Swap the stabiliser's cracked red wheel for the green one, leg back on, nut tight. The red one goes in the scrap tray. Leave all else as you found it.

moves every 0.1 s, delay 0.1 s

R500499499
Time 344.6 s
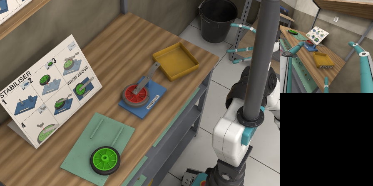C555 R605828544400508503503504600175t500404700i583548700m417548700e665868465

R498499498t500506500i495497500m505497500
R494499496t500512500i490494500m510494500
R493499496t500512500i490494500m510494500
R494499496t500511500i491495500m509495500
Rt500511500i490495500m510495500
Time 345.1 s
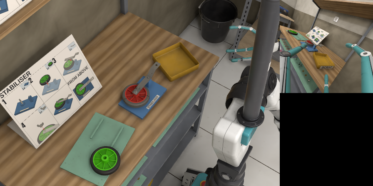C555 R604828543400508503503504600154t500417700i572542700m428542700e665868464

Rt500511500i491495500m509495500
Rt500511500i491495500m509495500
Rt500511500i491494500m509494500
Rt500511500i491494500m509494500
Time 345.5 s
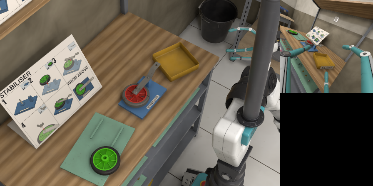C555 R603828543400508503503504600126t500432700i561535700m439535700e664868464

Rt500511500i490494500m510494500
R500498499t500511500i490495500m510495500
R500498498t500511500i490495500m510495500
Rt500512500i490494500m510494500
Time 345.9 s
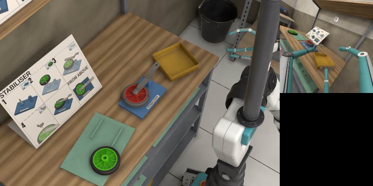C555 R603828543400508503503504600093t500448700i546527700m454527700e664868464

R499498498t500505500i490494500m510494500
Rt500505500i496497500m504497500
Rt500501500
Rt500509499i491495499m509495499
Rt500501500i499500500m501500500
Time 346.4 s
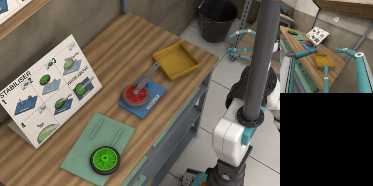C555 R603828543400508503503504600076t500456700i539522700m461522700e664868464

Rt500507499i491495499m509495499
R499499499t500497500i503502500m497502500
R496499500499499500500
R491500501498499500500
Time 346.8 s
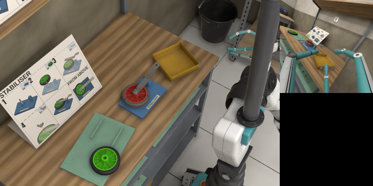C555 R603828543400508503503504600065t500460699i533519699m467519699e664868464

R484500503496498501500
R478500504495498501500
R472500504494497501500
R466500504492496501500
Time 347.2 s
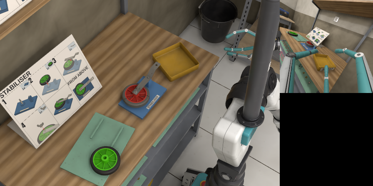C555 R599828544400507501501508600071t500458699i536521699m464521699e663869466

R459500504491495501500
R453500503489494501500
R447500502488494500500
R442499499487493500500
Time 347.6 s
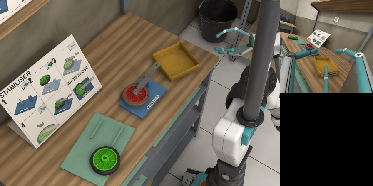C555 R586828545400506495496518598071t500458699i536521699m464521699e661870472

R437498496486492500500
R432498492485492499500
R428497487484491498500
R424494480482490497500
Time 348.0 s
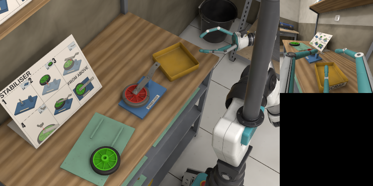C555 R567828544401504485488532594071t500458699i536521699m464521699e656871481

R421489472480488497500
R421483464477485495500e468504540
R424477457475483494500e458504543
R429471451474482492500e451504545
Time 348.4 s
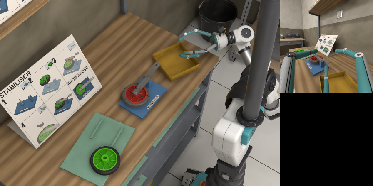C555 R546826537404503474479549584071t500458699i536521699m464521699e651872489

R435467447475481489500e448501545
R440465443476481486500e446497546
R446465440478481483500e445491546
R451466436479482480500e444487546
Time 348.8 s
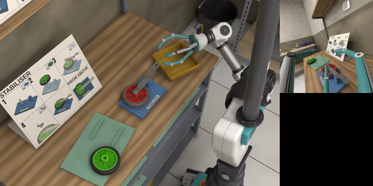C555 R523816519412503452470575559071t500458699i536521699m464521699e631872507

R456468434481483477500e445482546
R461471433484485474500e445477546
R467474433486487472500e447472545
R472478433488489469500e449467543
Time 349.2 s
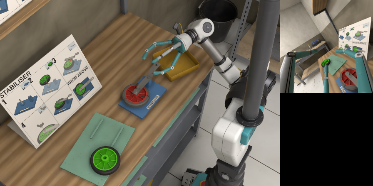C555 R510807498424511435481591538071t500458699i536521699m464521699e614866522

R478483435490492468500e452462542
R482489438493496466500
R487495442495499465500
R490500447497503464500e462450536
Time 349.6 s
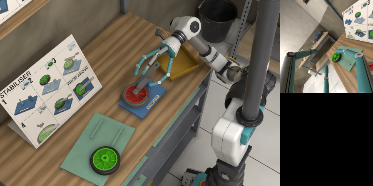C555 R503803478437527427510596527071t500458699i536521699m464521699e599854535

R493505453499507464500e466447534
R496510460500511465500e472444532
R497515467502515466500e476443529
R499518475502518467500e480442527
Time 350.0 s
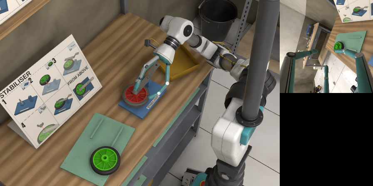C555 R501807465446548430546586523071t500458699i536521699m464521699e589837545

R499520482503521468500e483441524
R500521489503524470500e487441522
R500522496504527473500e491441519
R501522503504530475500e496442516
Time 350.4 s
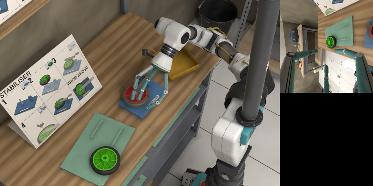C555 R501813460451564441573567513071t500458699i536521699m464521699e584823550

R501522509505532478500e499444514
R502521515504533480500e503445512
R502520519504533483500e505448510
R502518523504534486500e508450509
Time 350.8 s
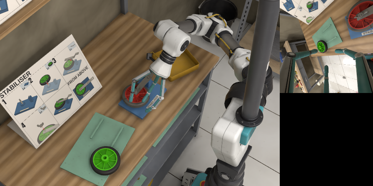C555 R501822464453580462588545486071t500458699i536521699m464521699e582802556

R502515526503534488500e509453506
R503512528503534490500e511455505
R503511530502533492500e513458503
R503509530502532494500e514461503
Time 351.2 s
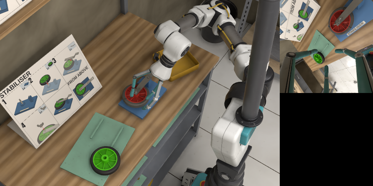C555 R502827472454586478584536460071t500458699i536521699m464521699e584791557

R504507530502530496500e514465501
R504505529502529497500e515467502
R504503528501527498500e515472501
R504502526501525499500e515474501
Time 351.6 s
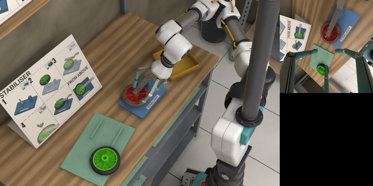C555 R503831484454589497566532432071t500458699i536521699m464521699e588776557

R504501524501522500500e514478500
R504500522501520501500e515481501
R504500519501517501500e513486501
R504499516500515501500e512488500
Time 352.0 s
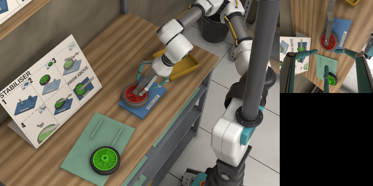C555 R504831493454589508549532419071t500458699i536521699m464521699e591770557

R503499513500512501500e510489499
R503499510500509501500
R502499506500507500500
R501499503
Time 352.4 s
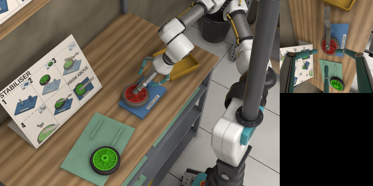C555 R505831498455588514538533413071t500458699i536521699m464521699e593767557

hold
hold
hold
R498501500499501499500t500503500i498499500m502499500
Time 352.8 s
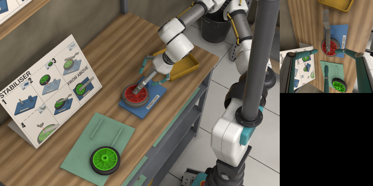C555 R505831499456588515535532412071t500458699i536521699m464521699e593767556

R496504501498503496500t500508500i493496500m507496500
R491509503495505492500t500512500i490494500m510494500
R486514505493508488500t500512500i490494500m510494500
R483518507491510485500t500512500i490494500m510494500
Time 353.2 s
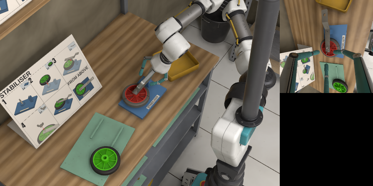C555 R504834500462592513533526409049t500470699i527516699m473516699e590768556

R481520508491512483500t500504499i494497499m506497499
R481521508491513482500t500516495i479488493m521488493
R480522508491513482500t500502500i498499500m502499500
R481524508492512482500t500508499i490494498m510494498e471510492
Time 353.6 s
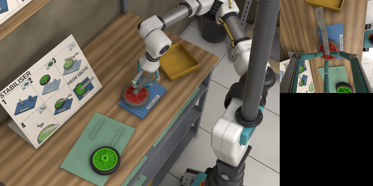C555 R500840502478597508526513404017t500483696i512507696m488507696e583770555

R483525507493511484500t500494503i509505504m491505504e472511491
R489522505495508487500e478512493
R494518502497504491500i507504502e486511496
R498512501
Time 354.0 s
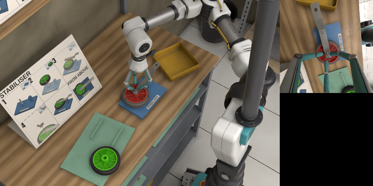C555 R496848504496600501517502401030t500479699i518511699m482511699e574773552

R499508500499501497500
R500504499
R500503498500500499500
hold
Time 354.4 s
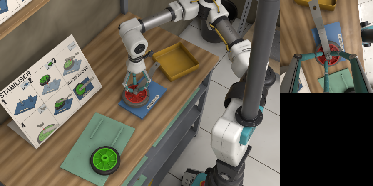C555 R496851504499600500516500401032t500478699i519511699m481511700e571775552

R500501498
hold
hold
hold
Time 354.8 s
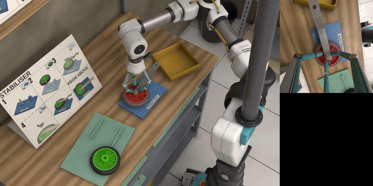C555 R496851504500600500516500401032t500478699i519511699m481511700e571775551

hold
R499499498500497500500t500505500i496498500m504497500
R499499497500494500500
R498499497500486500500t500501500i499499500m502499500
R498498497500478500500t500507498i491495497m510495497
R498498497500465500500t500501500i499499500m501500500
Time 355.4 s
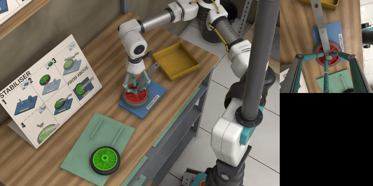C555 R495851504500600500524500403024t500482699i516509699m484509699e570776551

R497499496501454500500t500500501
R497499496501443500500i502501501
R497499495501435500500m498502501
R497499495500428500500e497504499
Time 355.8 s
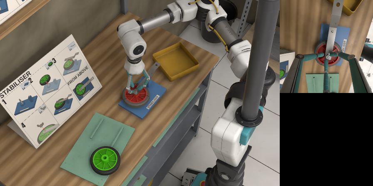C555 R495851503500600500560501420021t500483700i515510699m486507699e569777551

R498499494500422500500i500498501m499503501e497503499
R499499493500419500500m499504501
R500499493501421500500i500497500
R501499494501441500500i499497499m499504500
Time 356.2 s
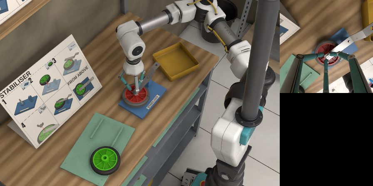C555 R494851502500600500600500496023t500483700i516510701m485507700e568778550

hold
R501499498500484500500i499497499m500502500
R500499498m501501500
Ri499496499
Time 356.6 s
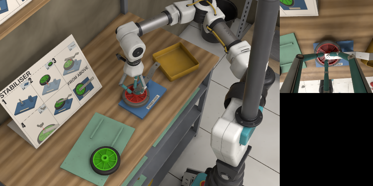C555 R494851501500600501594500535023t500483700i515510700m484510700e567779550

Rm501500500
hold
Rm501499500
Rt500497500i501497499m499501500
R501498499t500491500i507501499m493504500
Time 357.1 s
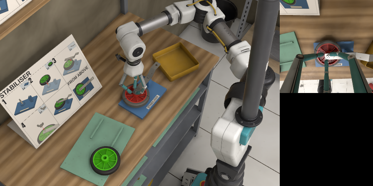C555 R494851501500600500593500536023t500483700i516510700m484509700e567779550

R502498499t500486500i513504499m488506500
R505498501t500489500i515506499m489506500
R508499502i507506500
R511499503i501503501
